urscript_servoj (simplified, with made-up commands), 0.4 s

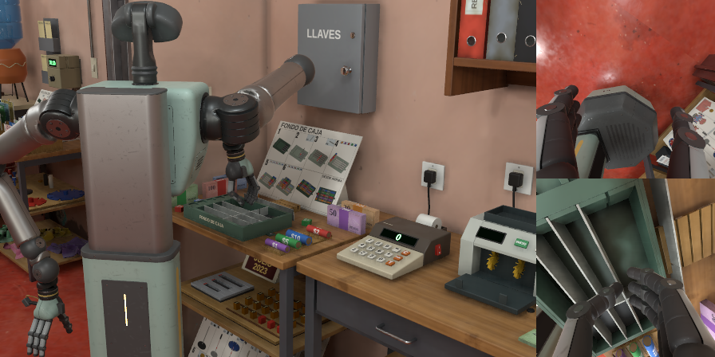R joints 109 25 -124 112 -68 0 -129, 495 -171 876, 11 -16 -98, 53 -83 19, 7, tips 0 -13 145, 23 11 147, 0 11 147, -23 11 146. L joints 33 63 -121 99 -5 -32 -88, 134 371 508, 0 0 -100, 97 -25 0, 126, tips 0 76 145, 23 -74 147, 0 -74 147, -23 -74 147. Torso joints 711. Base. Camera -1549 -560 1518, 95 14 -26, 15 -99 0
right: servoj([1.9080, 0.4385, -2.1666, 1.9542, -1.1896, -0.0066, -2.2602])
right: rq_move(242)
right: set_thumb([0.000, -0.013, 0.145])
right: set_index([0.023, 0.011, 0.147])
right: set_middle([0.000, 0.011, 0.147])
right: set_ring([-0.023, 0.011, 0.146])
left: servoj([0.5697, 1.0918, -2.1194, 1.7270, -0.0813, -0.5587, -1.5400])
left: rq_move(0)
left: set_thumb([0.000, 0.076, 0.145])
left: set_index([0.023, -0.074, 0.147])
left: set_middle([0.000, -0.074, 0.147])
left: set_ring([-0.023, -0.074, 0.147])
set_torso([0.711])
set_base([0.000, 0.000, 0.0000])

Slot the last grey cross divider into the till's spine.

right: servoj([1.8817, 0.4369, -2.1326, 1.7431, -1.2641, 0.1936, -1.6574])
right: rq_move(243)
right: set_thumb([0.000, -0.012, 0.144])
right: set_ring([-0.023, 0.011, 0.147])
left: servoj([0.5688, 1.0906, -2.1196, 1.7254, -0.0801, -0.5583, -1.5401])
set_base([0.000, 0.000, 0.0002])
